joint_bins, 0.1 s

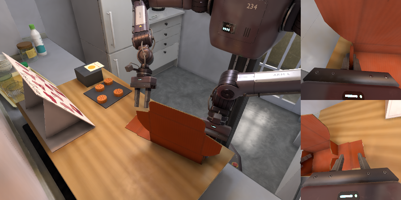R joints 85 63 -109 113 -28 -16 -57, 529 -161 170, 52 39 -76, 19 -92 -34, 44. L joints 82 36 -109 107 -65 -49 -9, 511 157 119, 57 16 -81, 24 -97 -2, 8. Torso joints 865. Camera 938 313 711, -54 -55 -64, -71 70 -1

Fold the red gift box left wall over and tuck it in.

128 128 128 128 128 128 128 102 128 128 128 127 129 128 127 14 128
